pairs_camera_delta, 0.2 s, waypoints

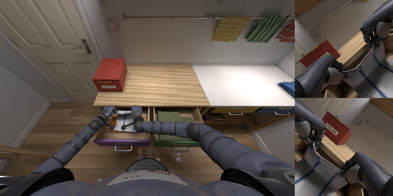R -105 106 796, -13 15 98, -22 -97 12, 0, tips 13 42 124, 22 51 126, 3 52 126, -13 47 122, -27 49 110. L -254 106 799, 15 16 98, -25 96 -12, 0, tips 15 -40 125, 22 -52 126, 3 -51 126, -12 -47 122, -27 -49 109. Base. Head 0 52. Camera 830, 0 -62 -79

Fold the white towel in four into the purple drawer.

R: position x=+0 y=+24 z=+7 rotation rx=-1.2 ry=+0.6 rz=+0.5 thumb thumb_x=+6 thumb_y=+35 thumb_z=-20 index index_x=-3 index_y=-22 index_z=-11 middle middle_x=+2 middle_y=-10 middle_z=-5 ring ring_x=+0 ring_y=+1 ring_z=+0 little little_x=+0 little_y=+0 little_z=+0 | L: position x=+0 y=+24 z=+7 rotation rx=-1.2 ry=+0.2 rz=+1.0 thumb thumb_x=+5 thumb_y=-39 thumb_z=-22 index index_x=-3 index_y=+24 index_z=-11 middle middle_x=+2 middle_y=+11 middle_z=-6 ring ring_x=+0 ring_y=-1 ring_z=+0 little little_x=+0 little_y=-1 little_z=+0
